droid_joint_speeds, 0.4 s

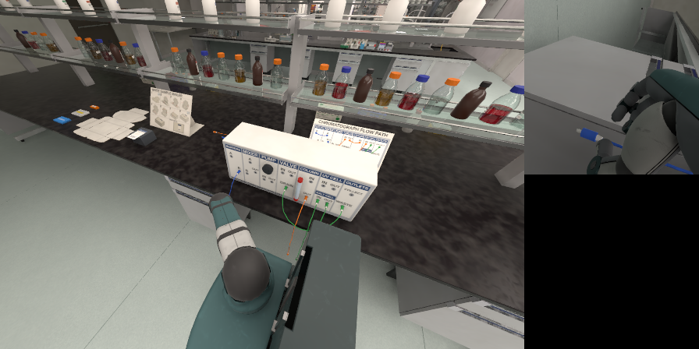R joints 42 106 95 -86 -69, 356 -297 518, 9 -83 -55, 99 11 0, 15, tips 18 26 107, 17 68 107, 7 44 74. Torso joints 636. Base. Head -66 46. Camera -27 99 1590, 29 -64 -72, -91 -41 0

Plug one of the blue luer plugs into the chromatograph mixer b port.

[0.00, -0.02, 0.03, -0.01, 0.00, 0.84, 0.000, 0.000, 0.000, 0.000, 0.000, 0.000, 0.000, 0.000, 0.000, -0.038, 0.000, 0.000, 0.000, 0.00, 0.00]
